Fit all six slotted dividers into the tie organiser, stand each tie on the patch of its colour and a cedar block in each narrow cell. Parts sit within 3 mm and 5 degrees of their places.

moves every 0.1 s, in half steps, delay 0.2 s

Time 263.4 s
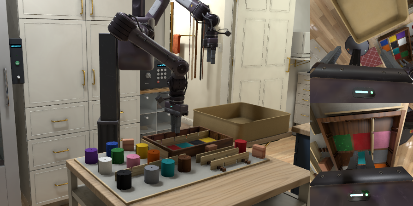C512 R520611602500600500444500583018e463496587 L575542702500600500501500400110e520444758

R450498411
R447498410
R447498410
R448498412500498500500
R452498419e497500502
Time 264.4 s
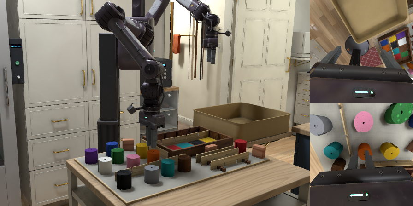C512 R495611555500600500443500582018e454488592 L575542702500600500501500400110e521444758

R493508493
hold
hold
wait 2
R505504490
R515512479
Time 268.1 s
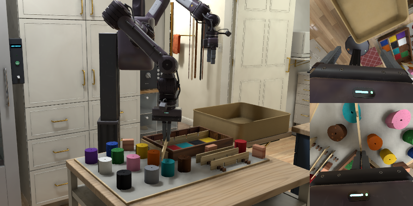C512 R513607568500600500400500502003e462486590 L575543702500600500501500400110e521444758

R527498542499438498500
R524498541500438500500
R524498541500438500500e515510493
R527498542502438499500e516516492
R526498540502440499500e519514493
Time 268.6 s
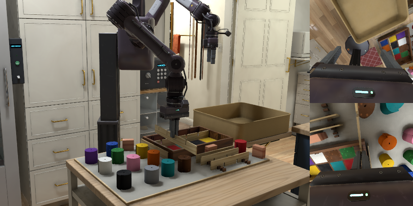C512 R521607579500600500417500444003e466487589 L575542702500600500501500400110e521444758

R524498541500438500500e519512493
R525498543500438500500
R525498543500438500500
R527498542500438500500
R528498544500438500500
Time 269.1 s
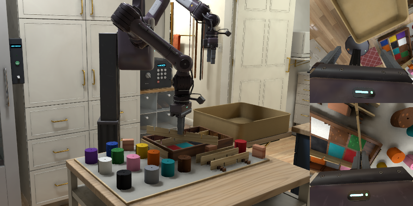C512 R529607590500600501464501407003e471490587 L575542702500600500501500400110e520444758

R529500545502438499500
R530502547500438500500
R531504551500440500500
R532508553499442498500
R531512549501446497500
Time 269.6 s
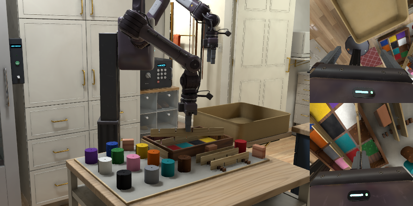C512 R539608604500600500528501404003e478497585 L575542702500600500501500400110e520444758

R523518535500458500500
R512522523500472500500
R503514512500486500500
R498502504500496500500
hold
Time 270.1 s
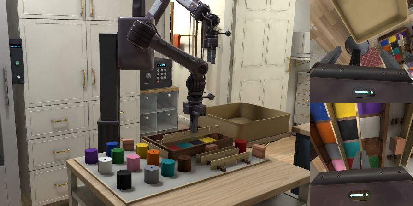C512 R544612611500600500555500416003e485506584 L575543702500600500501500400110e520444758

hold
hold
R499500503498500501500
R497502502
R497504502497500502500
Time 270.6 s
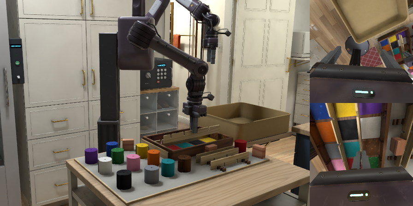C512 R544612611499600500555500416003e485506584 L575542702500600500501500400110e520444758

R497508502
R499508503
R500504504
R500502504
R499504503502500499500
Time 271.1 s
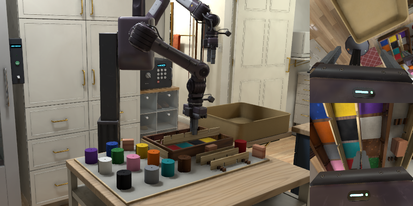C512 R544614611498600499555500417003e487508584 L575543702500600500501500400110e520444758

R499508503502500496500
R498508501
R498508501
R497510502
R497510502
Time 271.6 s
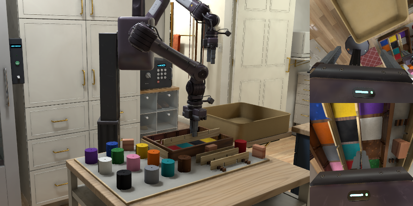C512 R544617611500600500555500416003e487508584 L575542702500600500501500400110e520444758

R497508502
R496508500
R496510500
R498510501
R499508503
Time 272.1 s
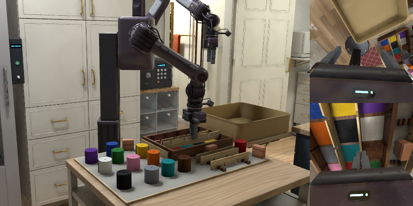C512 R543620611500600500555500417003e488510584 L575542702500600500501500400110e520444758

R499508503
R497510502
R497510502
R497506502
R498502501
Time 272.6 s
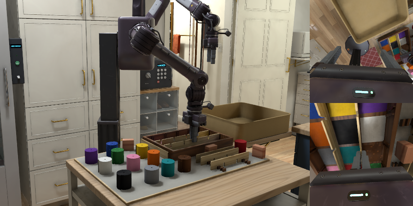C512 R544623611500600500555500416003e489511584 L575542702500600500501500400110e520444758

hold
hold
hold
R498498501
hold
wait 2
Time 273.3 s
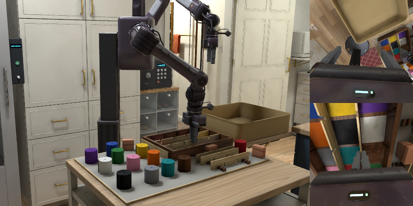C512 R544623611500600500555500417003e489512584 L575543702500600500501500400110e520444758

R498498501500500500515
hold
hold
hold
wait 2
R498492504
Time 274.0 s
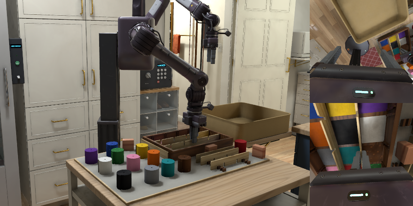C512 R544623611500600500555500417017e489512584 L575542702500600500501500400110e520444758

R497474502
R499456498
R510440489
R526442474
R544466450
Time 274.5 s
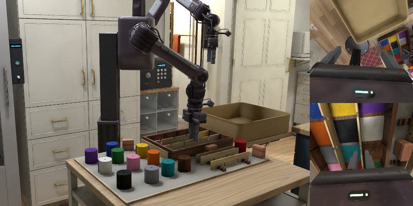C512 R545615610500600500555500417018e486507584 L575542702500600500501500400110e520444758

R561490432
R569500427
R568500428
R559498433
R554496439499500498500
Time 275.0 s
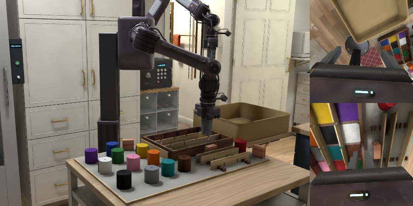C512 R561611591499600501555501417018e493515585 L575543702500600500501500400110e520444758

R546498449
R536500460
R525506472
R517510482
R506506494
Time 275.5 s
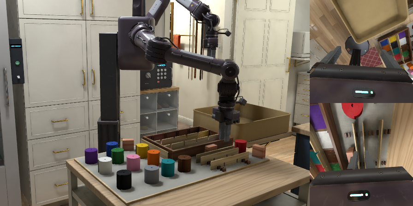C512 R573611579500600501555501417018e504522589 L575542702500600500501500400110e520444759

R498500501
R497498502
hold
hold
R499502484
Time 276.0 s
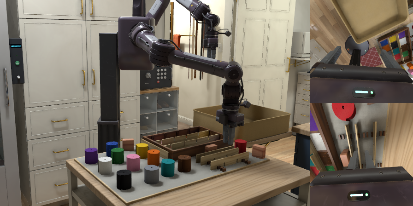C512 R575613577500600500555500417018e505523589 L575542702500600500501500400110e520444759

R498510463
R496518450
R497524444
R497534459
R497538481
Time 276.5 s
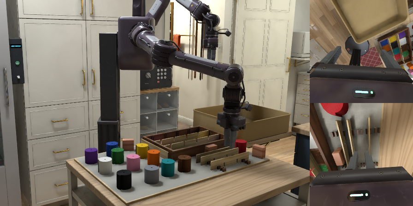C512 R575617566500600501555501417018e509525591 L575542702500600500501500400110e520444759

R497532495
R496522500
R495512503
R495502503
hold
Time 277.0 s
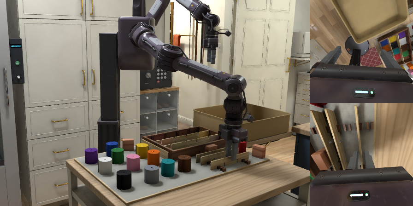C512 R575625563500600501555501417018e513529594 L575542702500600500501500400110e520444759

hold
hold
hold
R496496505
hold
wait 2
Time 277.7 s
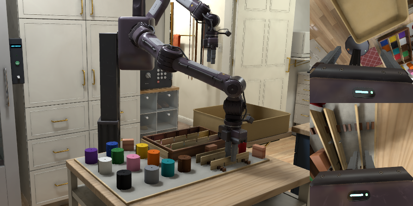C512 R575625563500600500555500417018e513529594 L575542702500600500501500400110e520444759

R498496504500500500482
hold
hold
hold
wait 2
R495486503
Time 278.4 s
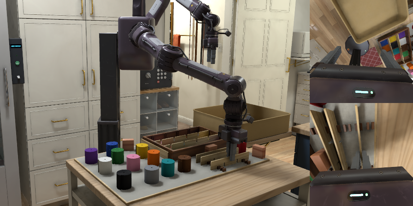C512 R575625563500600500555501417003e513529594 L575542702500600500501500400110e520444759

R495466503
R494446513499506498500
R489432531500516500500
R481434552501530502500
R478450576500546500500
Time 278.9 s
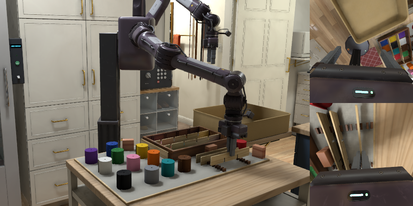C512 R574617565500600500552500415003e507524590 L575543702500600500501500400110e520444759

R477468589500554500500
R477480589500558500500
R477490586501558502500
R478496583501558502500
R478498581500560500500
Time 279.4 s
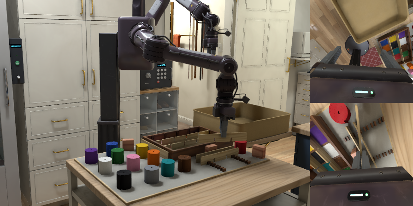C512 R569607586500600499508499400003e497519586 L575542702500600500501500400110e520444759

R478498581500560500500
R478498581500560500500
R477500582500558500500
R477502582500556500500
R478502583500554500500
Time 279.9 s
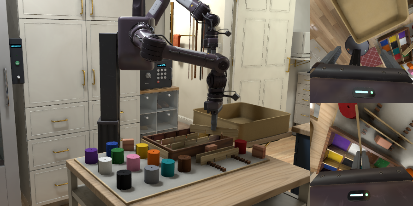C512 R563607610500600499449500414003e496519586 L575542702500600500501500400110e520444758

R479506578500546500500e520520509
R482512564500536500500e520518509
R487516549501526502500e519514507
R490520533501518502500e516512506
R495516518500512500500
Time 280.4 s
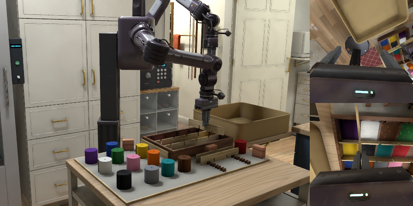C512 R558609628500600500421500439003e501523588 L575542702500600500501500400110e520444758

hold
R497500502
R497498502
hold
hold
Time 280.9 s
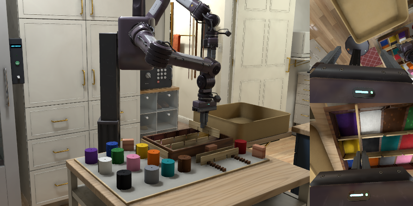C512 R558612631500600500417500445003e502525589 L575542702500600500501500400110e520444758

hold
R498500501
hold
R498498501
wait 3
R497500502503500501500
R497500502504500502500
R498504501504500502500
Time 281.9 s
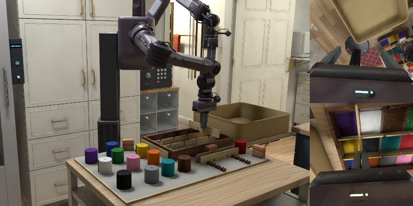C512 R558612631500600500417500445003e501524588 L575542702500600500501500400110e520444758

R499508503
R498508501
R499504498
R501502497
R500504500496502498500
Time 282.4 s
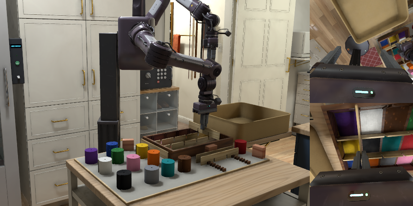C512 R558614631498600503417500445003e502525589 L575543702500600500501500400110e520444758

R500508500494502494500
R498510501
R497510499
R497510499
R498510501498500501500
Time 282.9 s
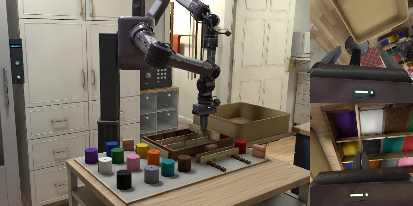C512 R558616631500600500416501445003e501526589 L575542702500600500501500400110e520444758

R498510501
R498508501
R497510502
R497510502
R498510501
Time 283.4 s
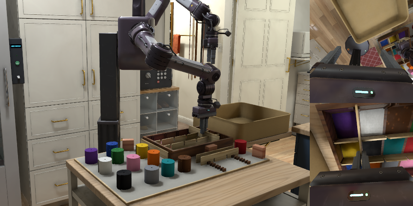C512 R558619631500600500416500445003e502527589 L575543702500600500501500400110e520444758

R499508503
R499508503
R498510501
R497508502
hold
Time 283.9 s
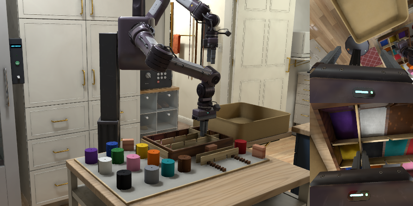C512 R558623631500600500416500445003e502529590 L575542702500600500501500400110e520444758

hold
R498500501500500500515
hold
hold
hold
R497496502
